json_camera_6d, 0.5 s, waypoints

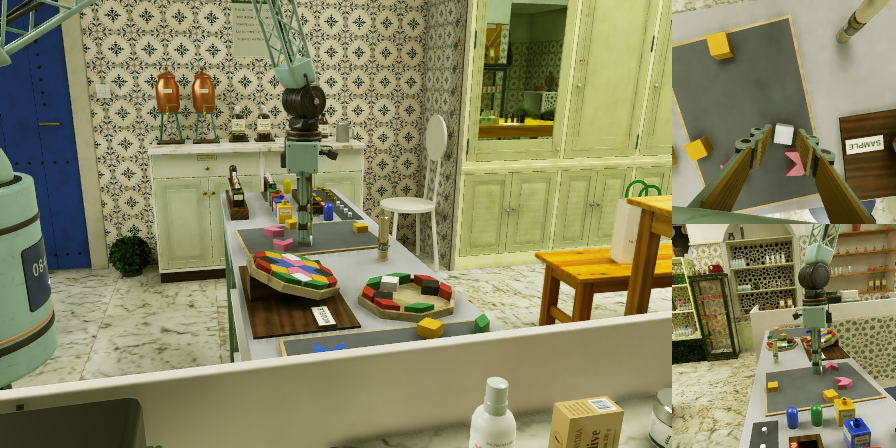R -83 15 1436, -1 96 27, -5 27 -96, 49. Camera 1204, 1 -96 -27
{"arm": {"position": [-0.083, 0.015, 1.436], "rotation": [0.999, 0.019, -0.046, -0.049, 0.269, -0.962], "gripper": 0.049}}

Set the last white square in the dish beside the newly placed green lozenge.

{"arm": {"position": [-0.083, 0.019, 1.438], "rotation": [0.999, 0.016, -0.046, -0.049, 0.271, -0.961], "gripper": 0.009}}
